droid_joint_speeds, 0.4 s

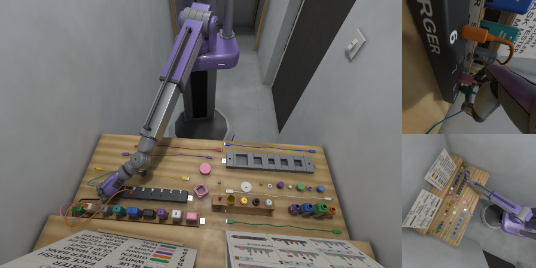R joints 26 71 234 -82 -35 25, 723 -493 52, -20 -86 -47, 97 -25 4, 0, tips 16 34 104, 19 60 103, 7 33 71, -8 30 64, -17 31 57. Torso joints 692. Base. Camera 1033 -67 891, -55 3 -83, 9 100 -2

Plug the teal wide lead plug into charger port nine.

[-0.01, -0.02, 0.010, -0.05, -0.06, 0.08, 1.00, 0.000, 0.003, 0.000, 0.000, 0.000, 0.000, 0.000, 0.000, -0.003, 0.000, 0.000, 0.000, 0.000, 0.000, 0.000, 0.000, 0.000, 0.000, 0.000]
